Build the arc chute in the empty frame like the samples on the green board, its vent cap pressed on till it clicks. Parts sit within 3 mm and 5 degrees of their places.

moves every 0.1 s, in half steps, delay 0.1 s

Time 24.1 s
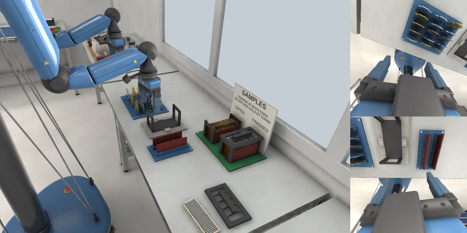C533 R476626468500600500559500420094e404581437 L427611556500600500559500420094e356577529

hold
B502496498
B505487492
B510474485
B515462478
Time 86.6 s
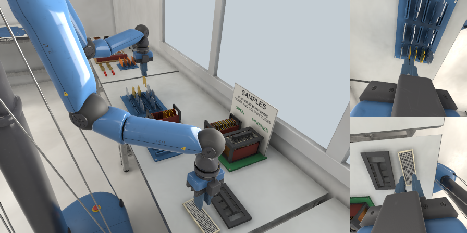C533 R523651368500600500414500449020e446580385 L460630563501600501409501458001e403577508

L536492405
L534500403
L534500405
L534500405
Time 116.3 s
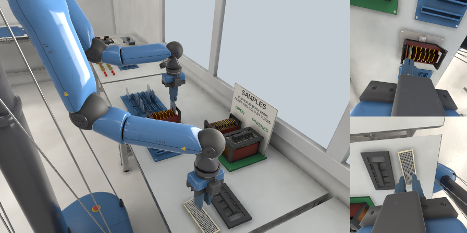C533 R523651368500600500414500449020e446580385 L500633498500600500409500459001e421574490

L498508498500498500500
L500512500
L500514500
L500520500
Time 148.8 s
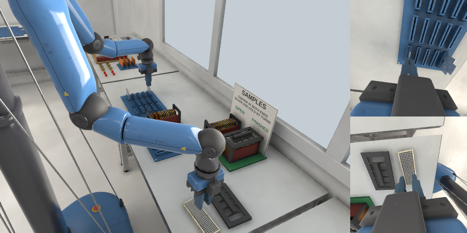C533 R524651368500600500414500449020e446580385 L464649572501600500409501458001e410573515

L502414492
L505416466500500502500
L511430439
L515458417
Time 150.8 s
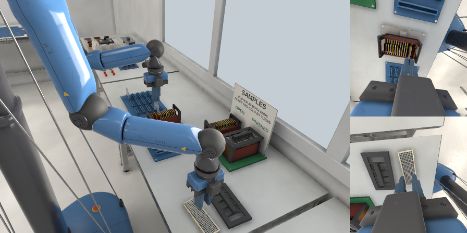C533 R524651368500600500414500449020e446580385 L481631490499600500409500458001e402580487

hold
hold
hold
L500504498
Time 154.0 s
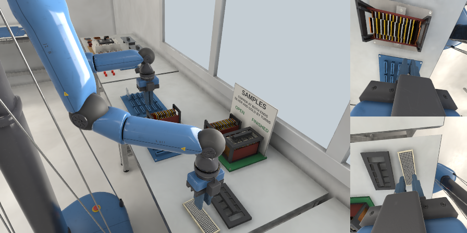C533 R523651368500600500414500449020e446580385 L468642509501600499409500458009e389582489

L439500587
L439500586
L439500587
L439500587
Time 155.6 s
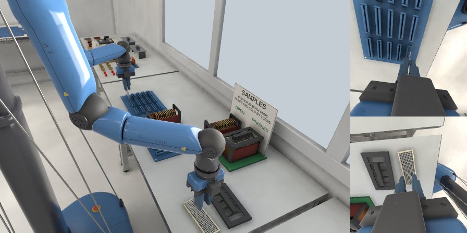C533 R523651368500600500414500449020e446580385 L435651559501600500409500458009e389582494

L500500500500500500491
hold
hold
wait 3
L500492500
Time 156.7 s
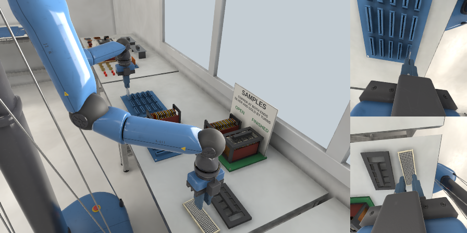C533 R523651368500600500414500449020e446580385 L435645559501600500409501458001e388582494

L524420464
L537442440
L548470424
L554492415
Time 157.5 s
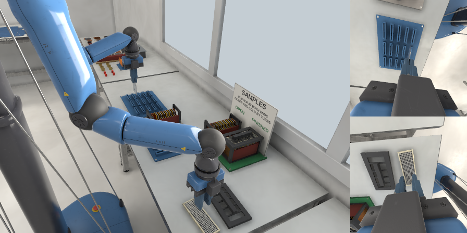C533 R523651368500600500414500449020e446580385 L453628530499600501409500458001e386582489

L555502413
L555500413
L557500414
L557500412
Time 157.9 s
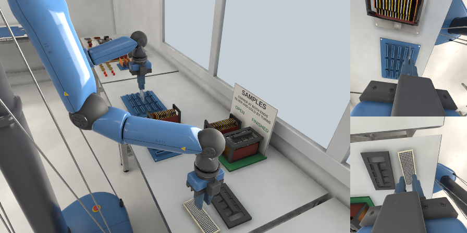C533 R523651368500600500414500449020e446580385 L465628511499600501409500458001e390582489

L553500411
L548504418
L540508427
L525516446
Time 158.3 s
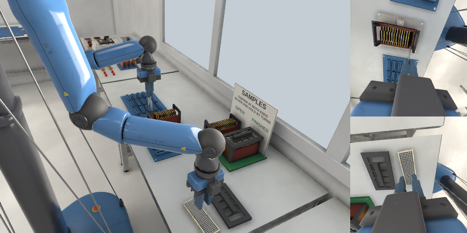C533 R523651368500600500414500449020e446580385 L475628493499600501409500458001e397581487

L513526474
L504526493
hold
hold
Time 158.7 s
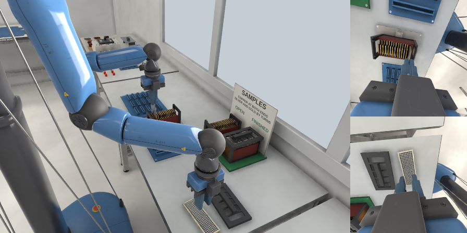C533 R523651368500600500414500449020e446580385 L478633488500600500409500458001e399581487

hold
hold
L500504500
L500508500
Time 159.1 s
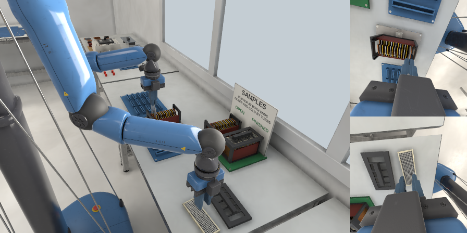C533 R523651368500600500414500449020e446580385 L478633488500600500409500458001e398581487

L500510500
L500514500
L500522500
L500530500
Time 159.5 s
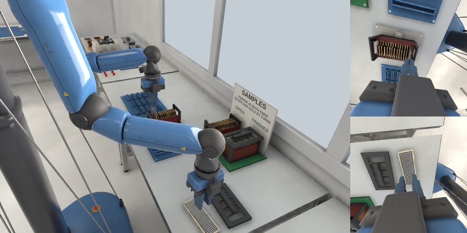C533 R523651368500600500414500449020e446580385 L478636488500600500409500458001e398581487

L498536500
L498540500
L500534500
L500524500
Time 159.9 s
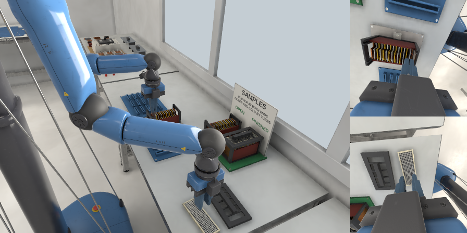C533 R523651368500600500414500449020e446580385 L478644488500600500409500458001e398581487

L500512500
hold
hold
R500500500500500500540 L500500500500500498510
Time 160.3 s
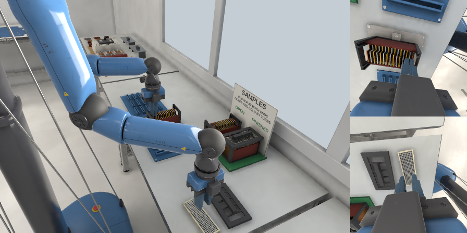C533 R523651368500600500414500449020e446580385 L478647488500600500409500458001e399581487

R500500500500500500540 L500500500500500498508
R500498500500500500540 L498500500500500500500
R500498500500500500540
R500500500500500500540
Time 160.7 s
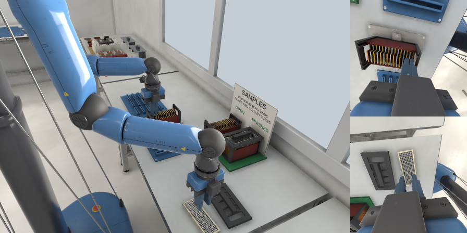C533 R523651368500600500414500449030e446580385 L478647488500600500409500458009e398581487

R500500500500500500529
hold
hold
R500502500 L500498500
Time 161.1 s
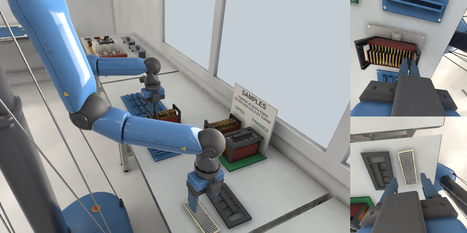C533 R524651368500600500414500449066e446580385 L478647488500600500409500458009e398581487

R498510500 L499486504
R498522500 L495474513
R500536500 L482474537
R500546500 L469482563
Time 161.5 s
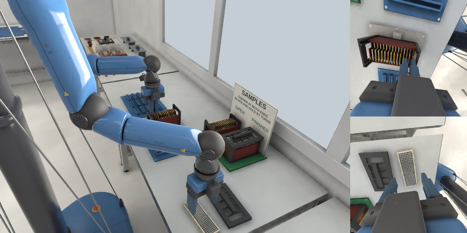C533 R523653368500600500414500449066e446580385 L478644489500600500409500458009e398581487

R498542500 L463488580
R498528500 L459492588
R500514500 L459494590
L457494589
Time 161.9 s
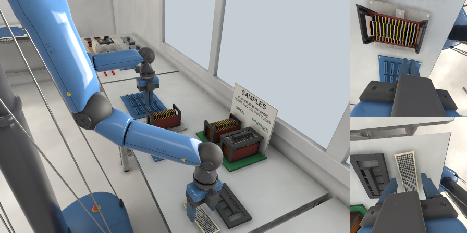C533 R523662368500600500414500449066e448580384 L470641505500600500409500458009e392582489

L459494590
L459494590
L457494589
L459494590
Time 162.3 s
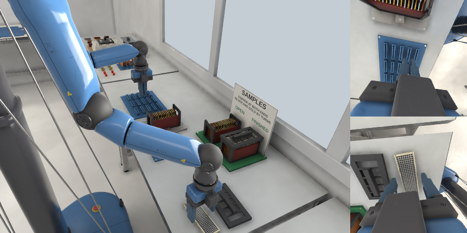C533 R523662368500600500414500449066e449579384 L461640525501600499409500458009e389582490

L461494588
L463494582
L471494563
L482496539
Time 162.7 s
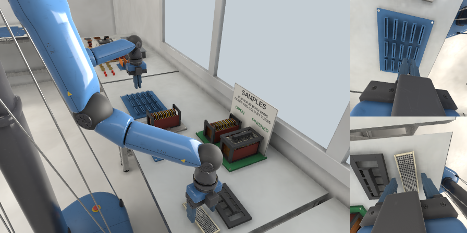C533 R523662368500600500414500449066e449579384 L452639543501600499409500458009e390582493

L492498519
hold
hold
hold
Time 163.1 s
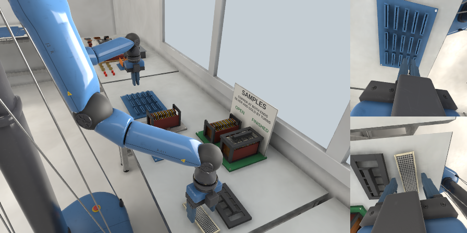C533 R523662368500600500414500449066e449579384 L450638549500600500409500458009e391581494

R500510502500502500500
R498520502
R500522500
R500520498
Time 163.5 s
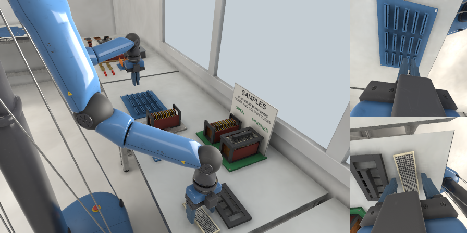C533 R523665368500600500414500449066e449579384 L450638549500600500409500458009e391581494

R500512500
hold
R500500500
R498500500
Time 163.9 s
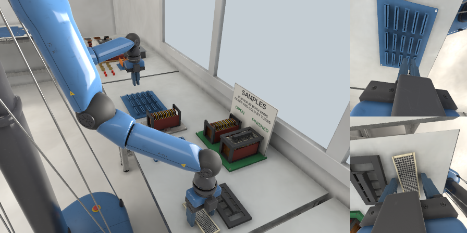C533 R523668368500600500414500449066e451579384 L450638549500600500409500458009e391581494

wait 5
R498500502500500500460
R498500502500500500460
R500500500500500500460
R500500500500500500460
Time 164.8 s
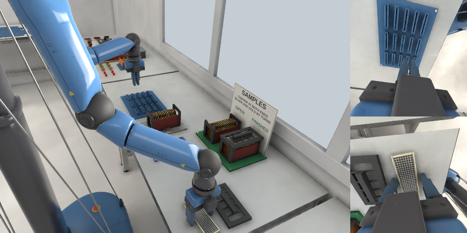C533 R523668368500600500414500449058e450579384 L450638549500600500409500458009e391581494

R500500500500500500490
R500500500500500500490
R500490500500500500490
R500472500
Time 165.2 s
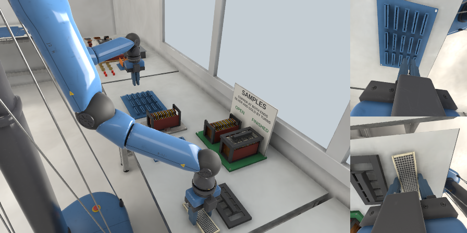C533 R523668368500600500414500449048e450579384 L450638549500600500409500458009e391581494

R500446502
R499416504500498500500
R494402519500492500500
R487406542500486500500
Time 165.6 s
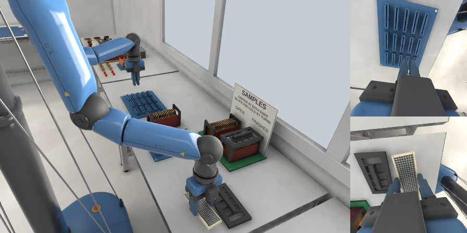C533 R523654369501600500414500448048e446580385 L450638549500600500409500458009e391581494

R480430567500478500500
R476460589500470502500
R473482601500466502500
R472494607502464500500
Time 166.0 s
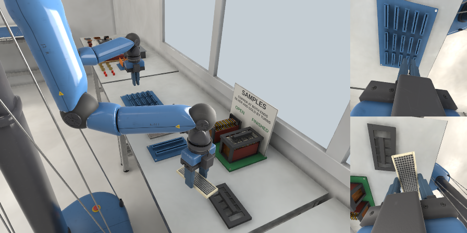C533 R518641385500600499425500433048e439581388 L450638549500600500409500458009e391581494

R470500606502464500500
R470502606502464500500
R470500606502464500500
R470500606502464500500
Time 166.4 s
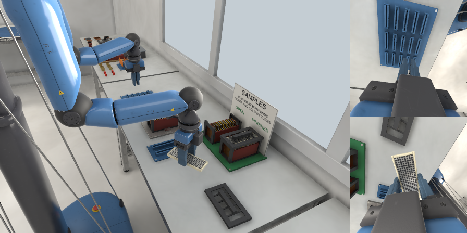C533 R512640408501600499446500416048e434582390 L450638549500600500409500458009e391581494

R470500606502464500500
R472500607502464500500
R472500607500464502500
R471500608500462500500
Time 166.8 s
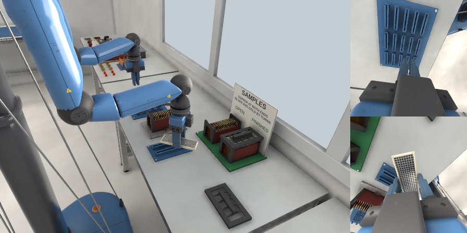C533 R506640431500600500471500404048e435582392 L450638549500600500409500458009e391581494

R470500608502462500500
R470500606502464500500
R472500607502464500500
R471500608502464500500
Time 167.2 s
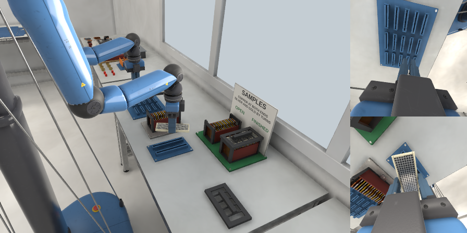C533 R499641454500600499498499400048e440581399 L450638549500600500409500458009e391581494

R471498608502464500500
R470498606500464500500
R471498602500464500500
R473498599502466500500
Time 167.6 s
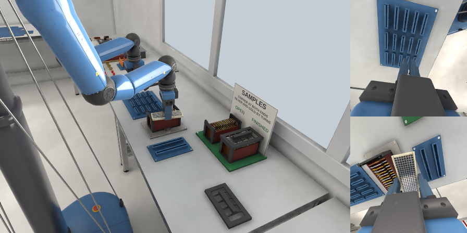C533 R493641478501600499525499403048e445577412 L450638549500600500409500458009e391581494

R478504579502474500500
R486512550502484500500
R493512523502492500500
R499504506
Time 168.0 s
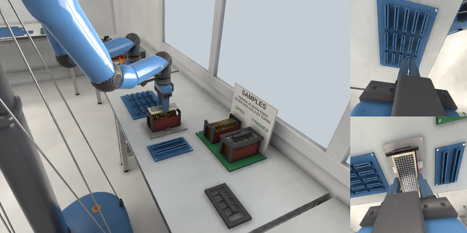C533 R489643493500600500541500409048e448572424 L450638549500600500409500458009e391581494

R500500500500500500500
R500498498
hold
R500502500
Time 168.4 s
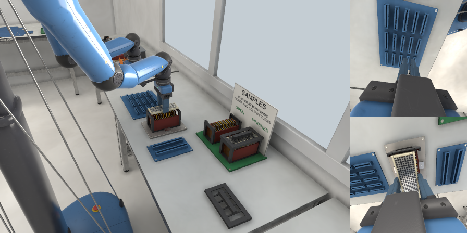C533 R489643493500600500542500409048e449572425 L450638549500600500409500458009e391581494

R500506500
R500508498
R500510498
R500510500
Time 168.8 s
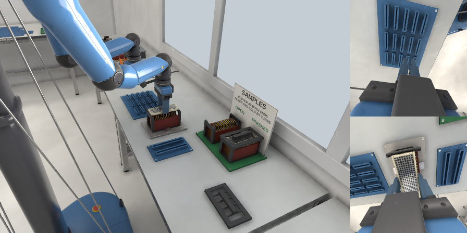C533 R489644493500600500542500409048e449572425 L450638549500600500409500458009e391581494

R500508500
R500506500
R500506500
hold
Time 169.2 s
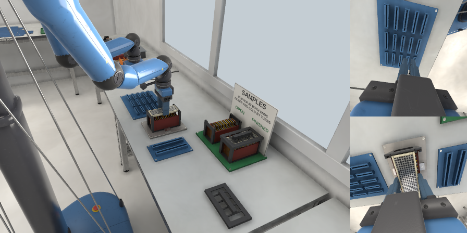C533 R489646493500600500542500409048e449572425 L450638549500600500409500458009e391581494

hold
R500500500500498500510
hold
R498500500500500500500
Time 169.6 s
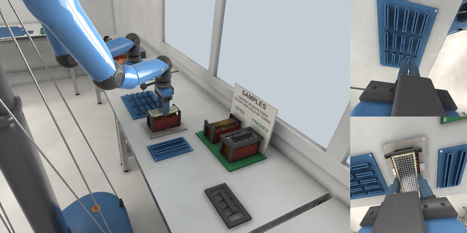C533 R489647493500600500542500409048e449571425 L450638549500600500409500458009e391581494

hold
R500498500
R500482500
R503464496500498500500
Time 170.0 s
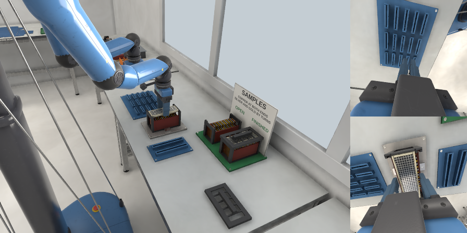C533 R489646493500600500542500409058e449571425 L450638549500600500409500458009e391581494

R511460476500492500500
R524468452500482500500
R537482428500472500500
R545496411500466500500
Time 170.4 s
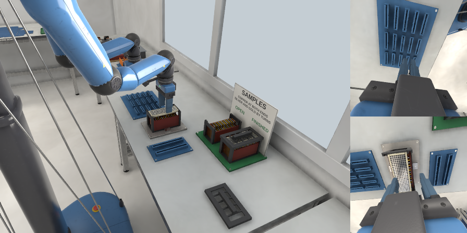C533 R493639486500600500551500414058e448574421 L450638549500600500409500458009e391581494

R548504404498462500500
R548504404498462500500
R548504406500462500500
R548504406500462500500
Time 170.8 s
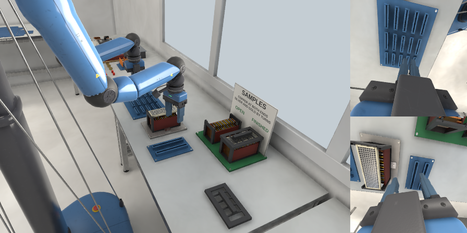C533 R503639465500600501573500432058e447577409 L450638549500600500409500458009e391581494

R548502406498462500500
R548502404498462500500
R548502404498462500500
R548504404498462498500
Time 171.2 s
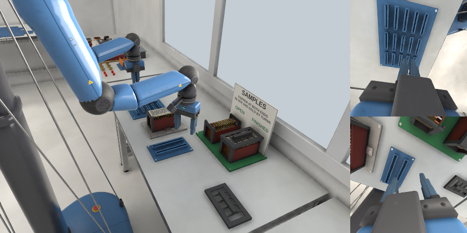C533 R514640444499600500589501455058e447579402 L450638549500600500409500458009e391581494

R550504404500462498500
R550502406500462500500
R550502406498462500500
R548502404498462500500
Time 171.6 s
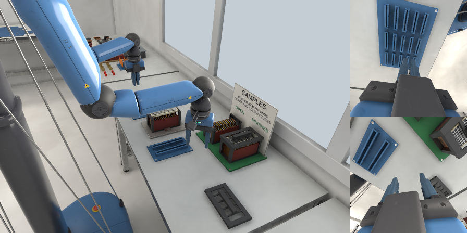C533 R526641420500600501599500486058e450579396 L450638549500600500409500458009e391581494

R548502404498462500500
R550502404498462498500
R548504406500462498500
R548506408500462500500
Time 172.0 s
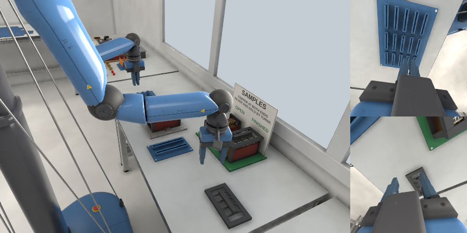C533 R535641402500600500599500511058e455578393 L450638549500600500409500458009e391581494

R545518411498466500500
R540534423498470498500
R530556445498476498500
R519570467498486500500
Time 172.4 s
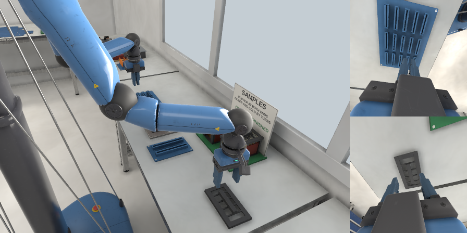C533 R545647384500600501594500535058e465574387 L450638549500600500409500458009e391581494

R507562485498494500500
R501544496
R500524500
hold
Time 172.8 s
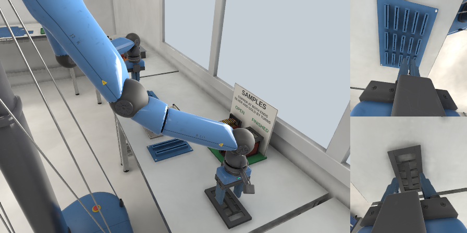C533 R546659380500600500592500539058e472570386 L450638549500600500409500458009e391581494

hold
R500510502500500500472
R500520500
R500524500
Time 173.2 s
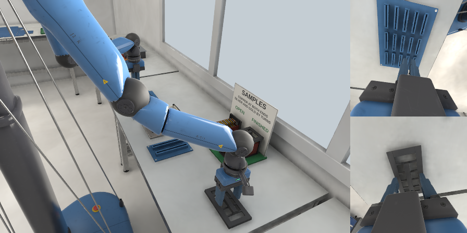C533 R546662381500600500592500539058e474569386 L450638549500600500409500458009e391581494

R500520500
R500512500
hold
hold
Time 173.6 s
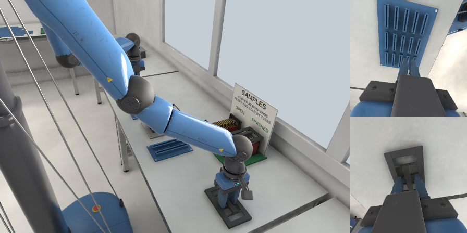C533 R546665380500600500592500539030e476568385 L450638549500600500409500458009e391581494

hold
hold
hold
R500500500500500500470
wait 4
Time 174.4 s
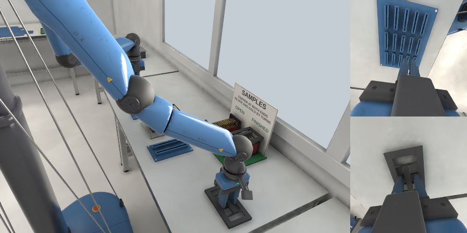C533 R546665380500600500592500539029e476568385 L450638549500600500409500458009e391581494

hold
hold
hold
R500490500
R500472500
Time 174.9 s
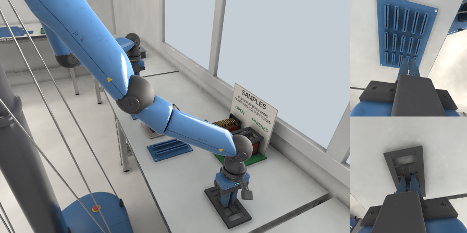C533 R546665380500600500592500539013e476568385 L450638549500600500409500458009e391581494

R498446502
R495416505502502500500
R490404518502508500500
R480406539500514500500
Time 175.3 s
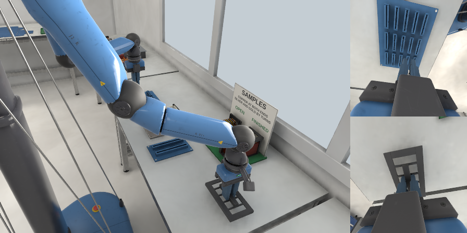C533 R546654381500600500592500539013e469572386 L450638549500600500409500458009e391581494

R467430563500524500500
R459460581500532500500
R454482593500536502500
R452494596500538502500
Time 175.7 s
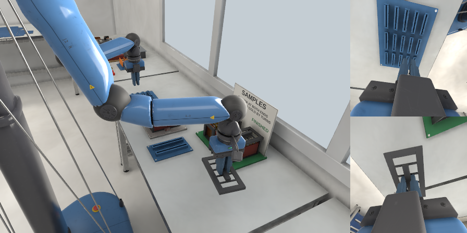C533 R540638393501600500597499522013e459576390 L450638549500600500409500458009e391581494

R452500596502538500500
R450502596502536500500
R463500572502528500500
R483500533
